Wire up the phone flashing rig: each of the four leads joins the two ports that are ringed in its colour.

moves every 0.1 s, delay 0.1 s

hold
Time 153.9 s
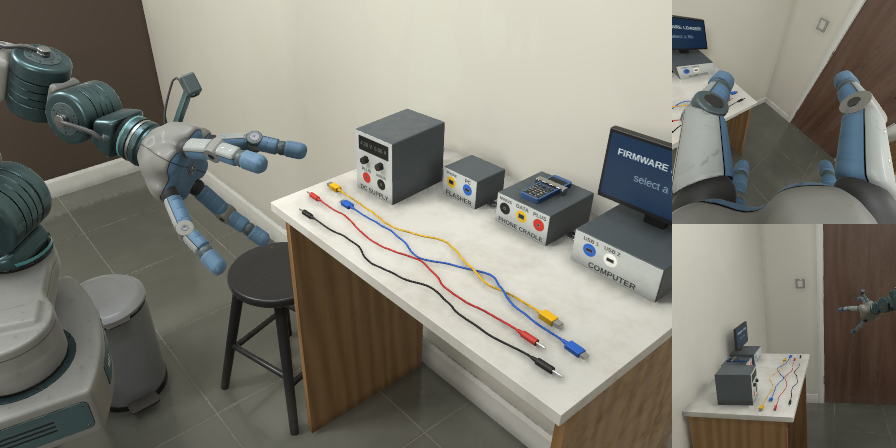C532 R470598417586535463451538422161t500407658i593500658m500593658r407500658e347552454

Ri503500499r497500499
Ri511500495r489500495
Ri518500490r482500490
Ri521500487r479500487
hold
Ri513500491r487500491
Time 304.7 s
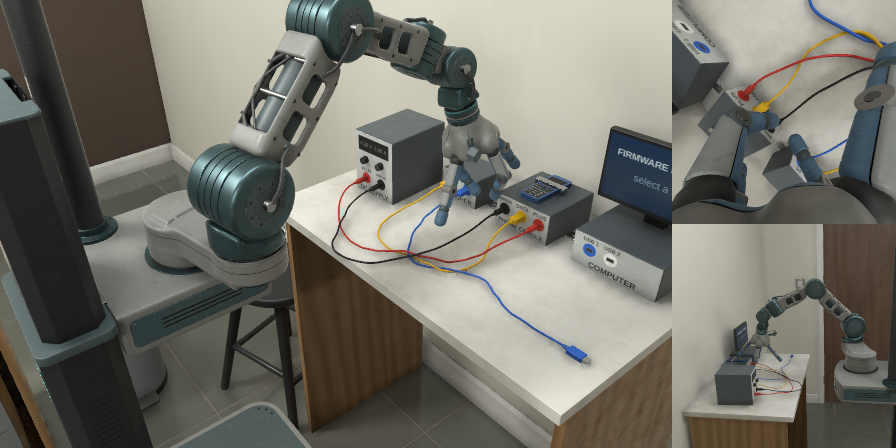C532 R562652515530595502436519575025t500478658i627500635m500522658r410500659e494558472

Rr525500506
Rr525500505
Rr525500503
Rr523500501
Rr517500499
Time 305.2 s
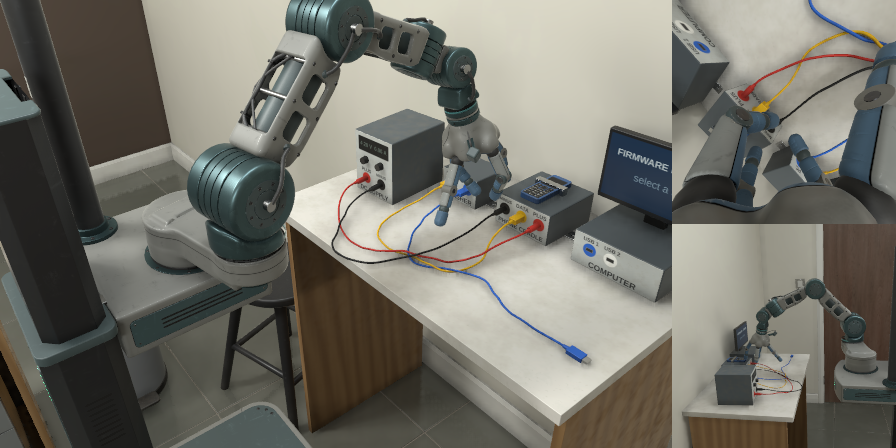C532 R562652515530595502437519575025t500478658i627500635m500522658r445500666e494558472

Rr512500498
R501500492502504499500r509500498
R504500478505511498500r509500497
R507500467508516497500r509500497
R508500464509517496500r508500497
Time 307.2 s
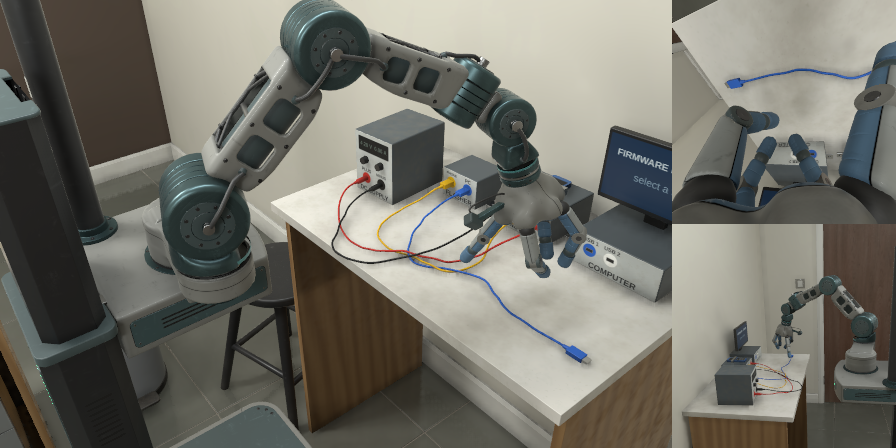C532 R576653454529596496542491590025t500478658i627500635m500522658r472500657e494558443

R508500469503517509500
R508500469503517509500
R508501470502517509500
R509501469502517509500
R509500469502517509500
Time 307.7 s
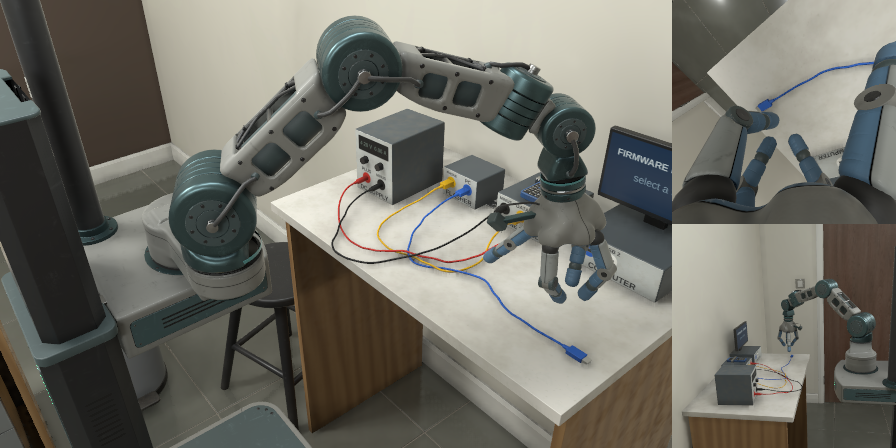C532 R580653438511599494569497572025t500478658i627500635m500522658r472500657e505564438

R506500476502514506500
R503500489501507503500
hold
R500500500
hold
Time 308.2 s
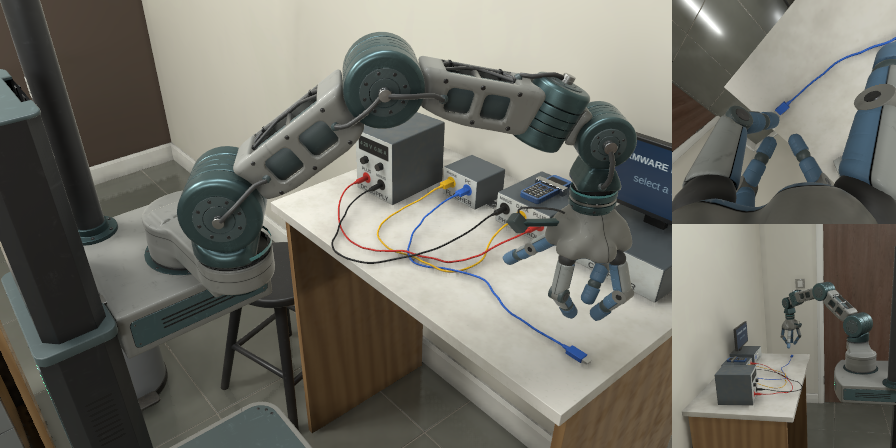C532 R582653432504600495578500563025t500478658i627500635m500522658r472500657e510567436

hold
hold
R501518501500501500500
R501536501500502500500e508517499
R501542501500502500500
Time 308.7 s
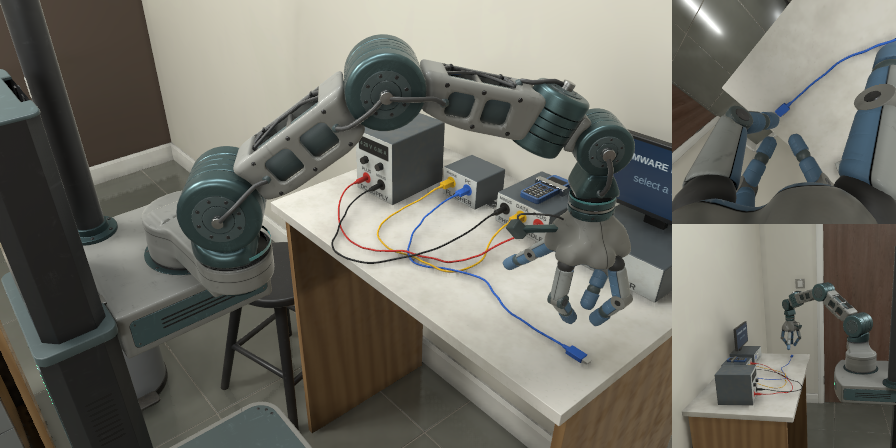C532 R582660432504600495579500562025t500478658i627500635m500522658r472500657e512570435

R501534501500502499500
R500525501
R500519500
R500512499
R500507499
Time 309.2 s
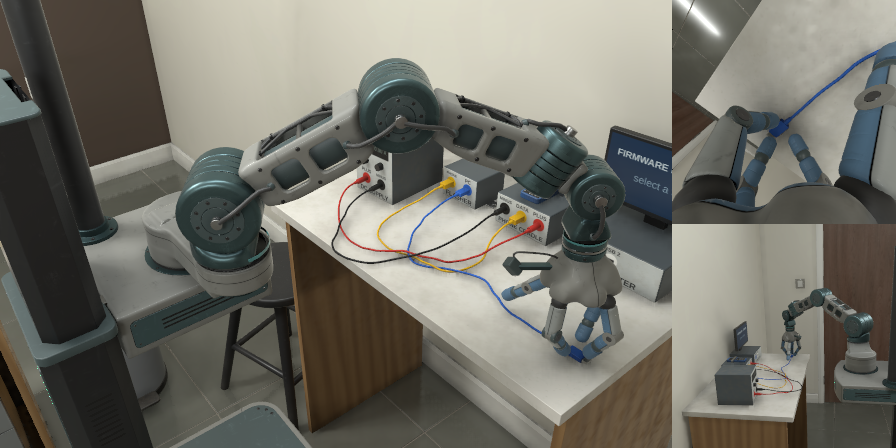C532 R582673432504600495580500560025t500478658i627500635m500522658r472500657e515576435

R500503500
hold
hold
hold
Rt500504500m500496500
Rt500508500m500492500
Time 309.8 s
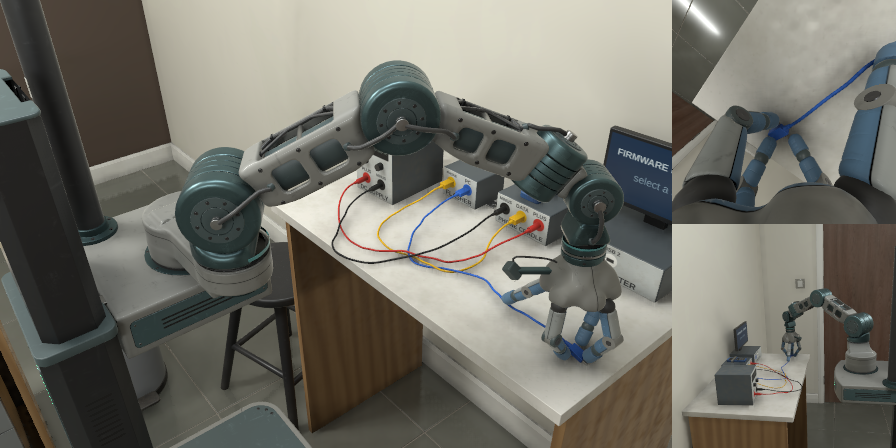C532 R582674431505600495580499560025t500478658i627500635m500522658r471500657e515576435

Rm500492500r501500501
Rt500505500
Rt500507499m500495499
Rt500509498m500493498
Rt500511496m500490496r501500500
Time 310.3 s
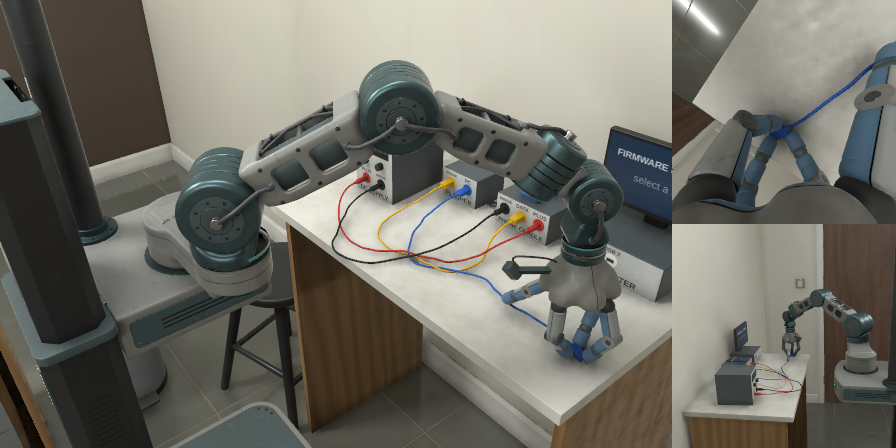C532 R582674431505600495580499560013t500485659i627500635m500517659r472500658e515576435

Rt500511495m500487495r501500499
Rt500511493m500484492r501500498
Rt500511491m500482490
hold
hold
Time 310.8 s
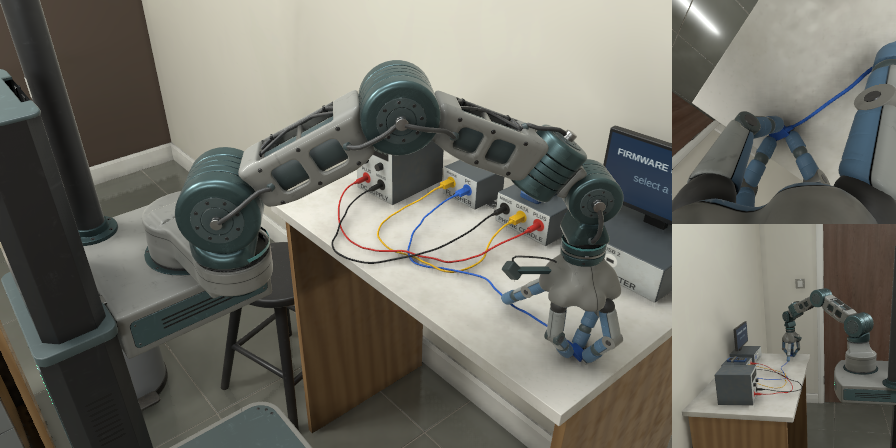C532 R582674432505600495580499560012t500486657i627500635m500516659r471500657e515576435

Rt500501501m500496498r500500502
R500499500500498500500t500512494i495500504m500477487r420500494
R499494500499496499500t500525483i493500507m500459468r412500488
R499487500498492496500t500536471m500448450r430500487
R499480501497488493500i493500506r477500490
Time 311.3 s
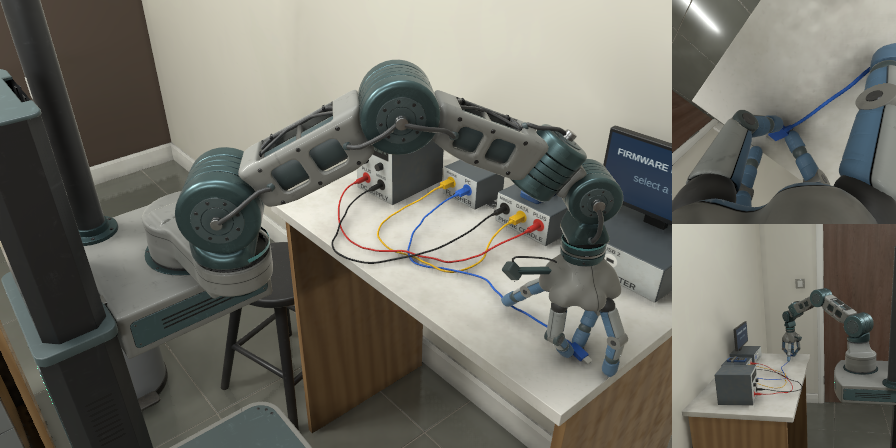C532 R582672432506600494577499564010t500486656i622500640m500515658r404500657e513574436

R499477502497486492500t500533474i493500505m500449450r501500500
R500477504497485492500i493500505r507500504
R500481507496484492500i493500505r507500504
R501486512496484492500i493500505r506500503e482489503
R502490518496484492500i493500505e484493505
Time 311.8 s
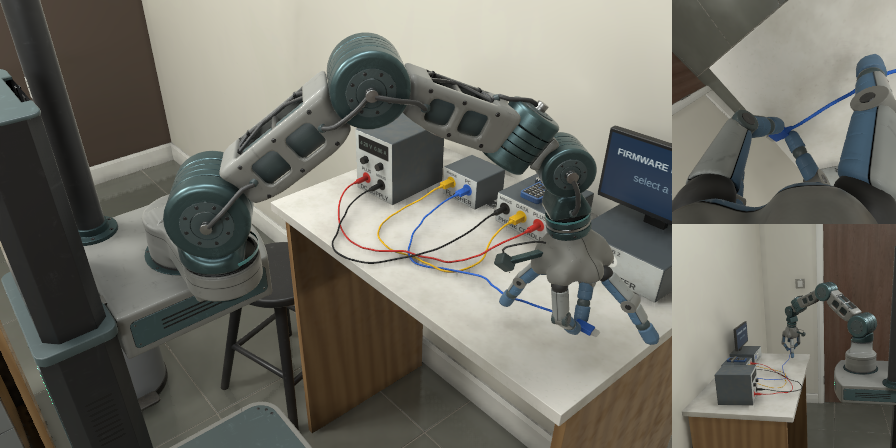C532 R582662434523597492557494582009t500487656i613500647m500515658r399500654e503565436

R503494522497484492500i493500505r503500501
R503497524497484492500i493500504
R503498525496484492500
R503498525496484491500
R503498525497484491500i496500502
